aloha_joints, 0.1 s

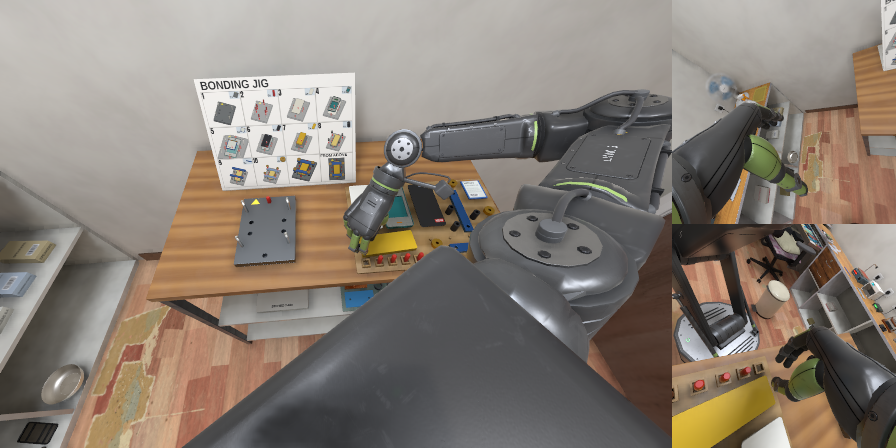R joints 69 86 -90 126 113 -61 -77, 260 -267 85, 0 -1 -100, -24 97 -1, 21, tips 15 29 125, 24 65 125, 6 65 125, -10 40 66, -21 39 60. L joints 126 70 -74 100 92 -105 31, 401 369 478, 0 0 -100, -100 0 0, 96, tips 15 12 123, 21 -106 124, 4 -106 125, -13 -107 122, -28 -104 102. Torso joints 425. Base. Head -37 56. Camera 78 -42 581, 45 -33 -83, -60 -80 0
[2.191, 1.222, -1.287, 1.754, 1.612, -1.830, 0.536, 1.00, 0.015, 0.012, 0.123, 0.021, -0.106, 0.124, 0.004, -0.106, 0.125, -0.013, -0.107, 0.122, -0.028, -0.104, 0.102, 1.205, 1.509, -1.578, 2.199, 1.978, -1.059, -1.351, 0.22, 0.015, 0.029, 0.125, 0.024, 0.065, 0.125, 0.006, 0.065, 0.125, -0.010, 0.040, 0.066, -0.021, 0.039, 0.060, 0.425, 0.000, 0.000, 0.000, -0.638, 0.981]

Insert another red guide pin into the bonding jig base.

[2.191, 1.222, -1.287, 1.754, 1.611, -1.830, 0.536, 1.00, 0.015, 0.012, 0.123, 0.021, -0.106, 0.124, 0.004, -0.106, 0.125, -0.013, -0.107, 0.122, -0.028, -0.104, 0.102, 1.161, 1.602, -1.602, 2.234, 1.981, -1.049, -1.446, 0.22, 0.015, 0.029, 0.125, 0.024, 0.065, 0.126, 0.006, 0.065, 0.125, -0.010, 0.040, 0.065, -0.021, 0.039, 0.060, 0.425, 0.000, 0.000, 0.000, -0.637, 0.981]
